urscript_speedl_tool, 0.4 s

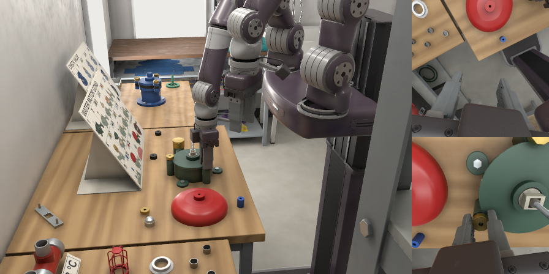R -2 614 1109, 0 100 0, -29 0 96, 23. L 83 386 893, -1 100 1, 53 0 85, 54. Base. Camera 1545, 0 43 90, 100 1 0

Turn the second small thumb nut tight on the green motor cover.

speedl(in_tool([0.001, -0.001, 0.000, 0.00, 0.00, 2.22]), a=5) # right
rq_move(255) # right
speedl(in_tool([0.000, 0.000, 0.000, 0.00, 0.00, 0.00]), a=5) # left
rq_move(108) # left
set_base([0.000, 0.000, 0.000])
